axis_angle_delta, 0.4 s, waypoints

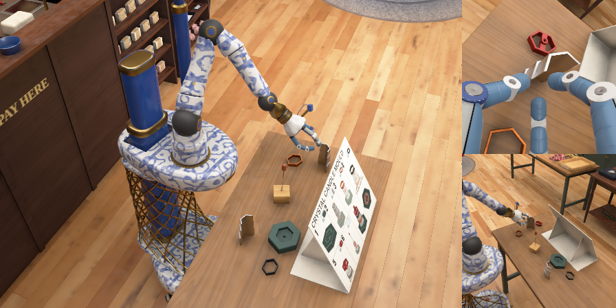R 464 274 104, 74 22 -63, 30 -95 2, 23, tips 0 -20 146, 17 10 147, -17 9 146. Base. Camera 1087 -1041 1387, -45 57 -68, 80 60 -3

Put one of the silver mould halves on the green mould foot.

position: -1.7 -0.6 1.4; rotation: -0.45 -0.27 -0.85 0.1; gripper: 2.3; thumb: 0.0 0.0 0.0; index: 0.0 0.0 0.0; middle: 0.0 0.0 0.0
base: 0.0 0.0 0.0
